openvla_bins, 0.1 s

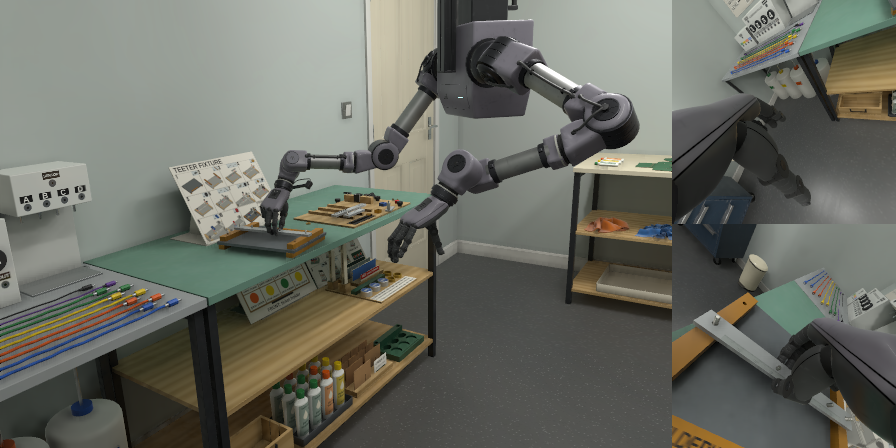R -197 21 1844, -4 96 29, -44 25 -86, 20, tips 15 29 124, 22 64 125, 5 65 125, -12 43 56, -28 40 51. L 191 68 1297, 4 97 26, 99 -8 15, 96, tips 15 12 123, 26 -105 124, 5 -106 125, -16 -106 122, -40 -102 103. Base. Camera 541, -4 -97 -26

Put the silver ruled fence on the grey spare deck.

128 127 128 128 128 128 14 128 128 128 128 128 128 128 128 128 128 128 128 128 128 128 128 128 128 128 128 128 255 128 128 128 128 128 128 128 128 128 128 128 128 128 128 128 128 128 128
